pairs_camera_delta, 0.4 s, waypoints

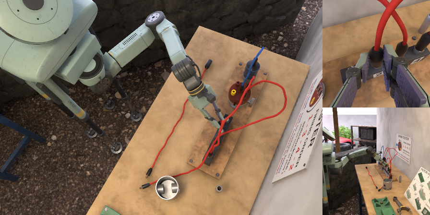R 219 50 1030, 57 75 34, -75 64 -16, 20. Camera 1145, -11 -38 -92

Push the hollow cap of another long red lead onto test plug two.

position x=+8 y=+9 z=-1 rotation rx=-0.1 ry=+0.0 rz=+0.0 grip=-10
